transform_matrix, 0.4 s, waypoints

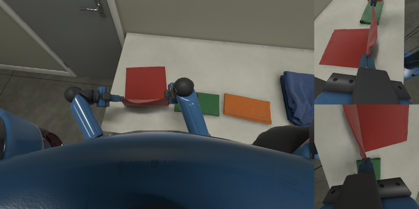R 389 -67 977, 25 14 -96, 97 2 26, 3. L 386 194 962, 18 -76 -62, -97 -2 -25, 3. Base. Head 0 69. Camera 85 0 1653, 36 0 -93, 0 -100 0
right matrix: -0.055 0.966 0.251 0.389 0.989 0.019 0.144 -0.067 0.135 0.256 -0.957 0.977; gripper: 0.003
left matrix: -0.184 -0.967 0.176 0.386 -0.648 -0.015 -0.762 0.194 0.739 -0.255 -0.623 0.962; gripper: 0.003
base: 0.000 0.000 0.000
head: -0.002 1.201

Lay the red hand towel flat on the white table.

right matrix: -0.031 0.993 -0.118 0.482 0.989 0.047 0.138 -0.056 0.143 -0.112 -0.983 0.907; gripper: 0.002
left matrix: 0.109 -0.993 -0.038 0.457 -0.636 -0.041 -0.771 0.201 0.764 0.108 -0.636 0.896
